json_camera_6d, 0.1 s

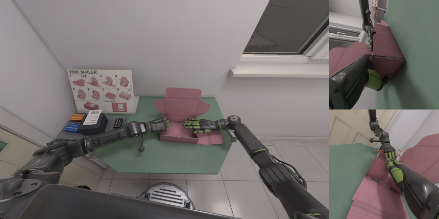R 194 153 690, -51 58 63, -85 -42 -30, 27, tips 50 106 74, 27 143 97, 4 153 102, -17 143 100, -41 126 82. L -12 108 704, 16 2 99, -98 9 16, 13, tips 13 -36 122, 21 -63 125, 3 -65 124, -13 -65 121, -28 -65 109. Base. Head 9 49. Camera 1405, 0 -66 -75
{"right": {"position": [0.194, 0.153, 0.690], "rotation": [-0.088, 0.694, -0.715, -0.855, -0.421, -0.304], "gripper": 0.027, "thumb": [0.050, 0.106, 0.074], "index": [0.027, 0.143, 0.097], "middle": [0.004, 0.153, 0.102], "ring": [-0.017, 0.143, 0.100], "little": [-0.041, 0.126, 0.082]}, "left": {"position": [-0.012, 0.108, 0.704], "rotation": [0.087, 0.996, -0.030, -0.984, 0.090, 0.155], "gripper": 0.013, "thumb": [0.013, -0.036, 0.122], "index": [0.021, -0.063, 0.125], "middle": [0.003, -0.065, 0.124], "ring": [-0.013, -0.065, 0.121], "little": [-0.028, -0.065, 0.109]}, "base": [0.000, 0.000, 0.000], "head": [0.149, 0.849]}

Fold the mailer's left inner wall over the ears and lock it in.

{"right": {"position": [0.194, 0.163, 0.697], "rotation": [-0.091, 0.667, -0.739, -0.860, -0.427, -0.279], "gripper": 0.028, "thumb": [0.050, 0.105, 0.075], "index": [0.027, 0.143, 0.097], "middle": [0.004, 0.153, 0.102], "ring": [-0.018, 0.145, 0.096], "little": [-0.043, 0.125, 0.079]}, "left": {"position": [-0.014, 0.115, 0.714], "rotation": [0.082, 0.996, -0.033, -0.985, 0.086, 0.152], "gripper": 0.000, "thumb": [0.018, -0.056, 0.114], "index": [0.020, -0.051, 0.121], "middle": [0.005, -0.059, 0.122], "ring": [-0.012, -0.062, 0.120], "little": [-0.027, -0.062, 0.108]}, "base": [0.000, 0.000, 0.000], "head": [0.147, 0.849]}
